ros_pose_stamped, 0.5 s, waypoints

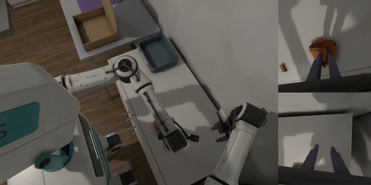R 611 -135 117, 0 0 -100, -20 -98 0, 40. L 428 -10 48, 11 35 -93, -31 -88 -37, 19. Base. Camera 280 -148 855, 13 41 -90, 91 -40 -5
right_pose: {position: {x: 0.6111, y: -0.1352, z: 0.1169}, orientation: {x: 0.995, y: -0.103, z: 0.001, w: 0.001}}
right_gripper: {position: 0.0401}
left_pose: {position: {x: 0.4284, y: -0.0103, z: 0.0483}, orientation: {x: -0.969, y: 0.163, z: -0.023, w: 0.186}}
left_gripper: {position: 0.0187}
base: {forward: 0.0000, left: 0.0000, turn_left: 0.000}

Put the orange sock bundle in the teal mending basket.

right_pose: {position: {x: 0.6105, y: -0.1355, z: 0.1164}, orientation: {x: 0.995, y: -0.104, z: 0.003, w: 0.002}}
left_pose: {position: {x: 0.4269, y: -0.0202, z: 0.0501}, orientation: {x: -0.969, y: 0.164, z: -0.022, w: 0.185}}
left_gripper: {position: 0.0299}
base: {forward: -0.0004, left: 0.0000, turn_left: 0.000}
